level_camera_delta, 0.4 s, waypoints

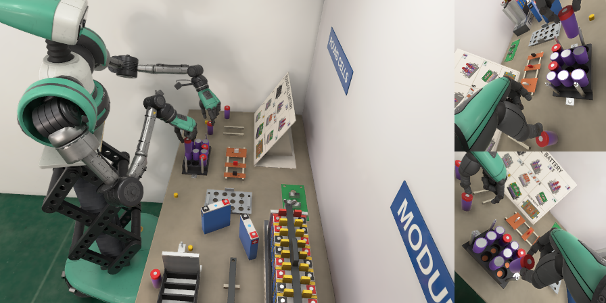R -147 823 1031, 1 100 1, 98 -1 20, 13, tips 15 27 124, 15 66 125, 7 45 63, -10 43 56, -22 42 51. L -72 866 1228, 5 100 4, -58 -1 81, 32, tips 15 -14 124, 15 -79 125, 6 -44 74, -10 -41 66, -21 -39 60. Base. Camera 1785, 1 65 76, 100 -1 0

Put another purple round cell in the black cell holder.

R492520505500500501487t501517495i502483495m500499500r500500500l501499501 L505525553497518505501t500500500i500501500m500500500r500500500l500500499 B499499500
